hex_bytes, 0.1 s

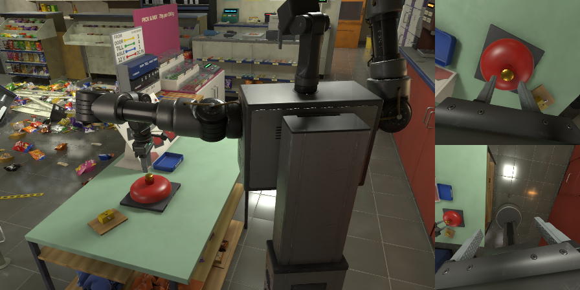R 295 230 1243, 0 100 0, 100 0 5, 110. L -310 692 1129, 0 100 0, -9 0 -100, 46. Base. Camera 1623, -1 47 88, 100 2 0

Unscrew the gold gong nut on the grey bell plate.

8008008008008008000008047FB81C800800800957800800800
